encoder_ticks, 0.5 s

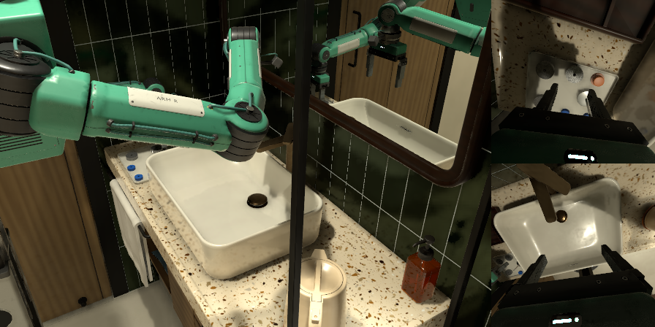R joints 69 8 -70 81 -114 102 -113, 607 45 1178, 0 0 -100, 0 -100 0, 110. L joints -1 40 -2 89 39 -86 11, 455 516 900, 0 0 -100, 18 -98 0, 60. Torso joints 898. Base. Camera 138 -1040 1746, 33 78 -52, 91 -41 -3
2830,2135,1248,2969,750,3209,763,110,2035,2501,2024,3056,2497,1065,2175,60,898,0,0,2048

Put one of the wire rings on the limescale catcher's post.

2830,2135,1248,2969,750,3209,763,110,2062,2479,2002,2993,2480,1100,2163,60,898,0,0,2048
